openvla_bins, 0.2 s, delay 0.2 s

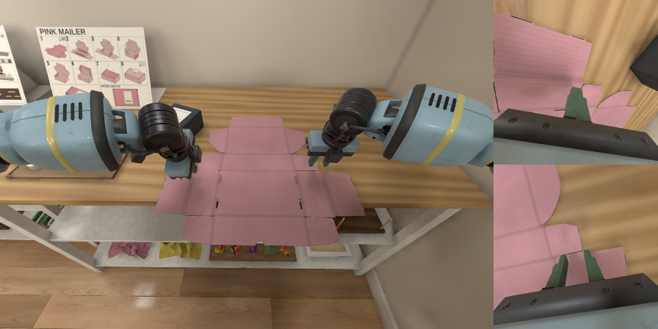R 209 -7 580, 0 46 89, 100 1 -1, 31. L -152 11 564, 4 37 93, -1 -93 37, 0. Base. Head 0 47. Camera 467, 0 -68 -73

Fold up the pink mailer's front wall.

99 136 120 110 128 128 162 145 153 104 132 134 123 1 128 128 128 128 128
